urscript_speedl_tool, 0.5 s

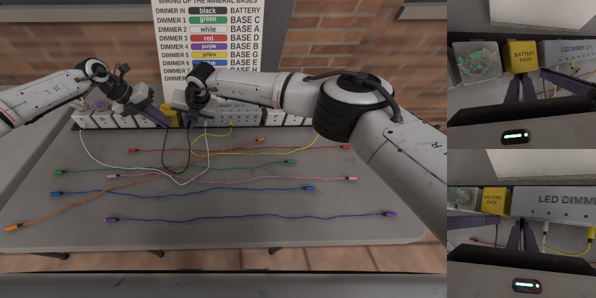R -130 459 471, -31 89 33, 95 32 2, 11. L -216 459 476, 46 87 19, 88 -47 2, 11. Base. Head 0 53. Camera 511, 0 79 61, 100 0 0

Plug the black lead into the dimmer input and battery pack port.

speedl(in_tool([-0.022, 0.001, -0.003, 0.00, 0.00, 0.00]), a=5) # right
rq_move(255) # right
speedl(in_tool([-0.022, 0.000, -0.002, 0.00, 0.00, 0.00]), a=5) # left
rq_move(255) # left
set_base([0.001, 0.000, -0.001])
set_head([0.00, 0.00])
